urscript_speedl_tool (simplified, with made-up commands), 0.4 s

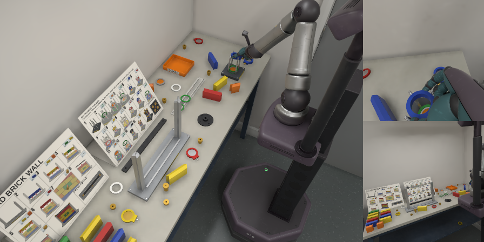R 317 1126 1458, -61 71 36, 65 18 74, 31, tips 15 14 124, 14 77 125, 7 45 63, -11 43 56, -22 41 51. Base. Camera 1258, 0 76 65, 100 0 0

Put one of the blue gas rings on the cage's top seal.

speedl(in_tool([-0.009, 0.000, 0.008, -0.05, 0.01, -0.05]), a=5)
rq_move(211)
set_thumb([0.000, 0.000, 0.000])
set_index([0.000, 0.000, 0.000])
set_middle([0.000, 0.000, 0.000])
set_ring([0.000, 0.000, 0.000])
set_little([0.000, 0.000, 0.000])
set_base([0.000, 0.000, 0.000])
